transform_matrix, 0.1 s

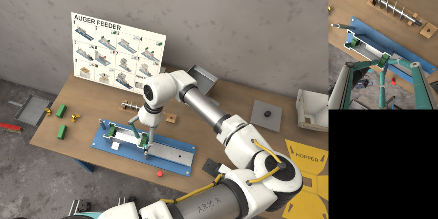R 372 -299 110, -16 18 -97, -34 -93 -12, 37, tips 0 -23 200, 21 11 199, -25 11 200. Base. Camera 72 -327 933, 46 -6 -89, -5 -100 4
matrix: 0.929 -0.335 -0.155 0.372 -0.307 -0.934 0.181 -0.299 -0.206 -0.120 -0.971 0.110; gripper: 0.037; thumb: 0.000 -0.023 0.200; index: 0.021 0.011 0.199; middle: -0.025 0.011 0.200
base: 0.000 0.000 0.000

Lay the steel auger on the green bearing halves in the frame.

matrix: 0.929 -0.335 -0.159 0.372 -0.306 -0.935 0.181 -0.299 -0.209 -0.119 -0.971 0.115; gripper: 0.033; index: 0.020 0.011 0.199; middle: -0.021 0.011 0.199
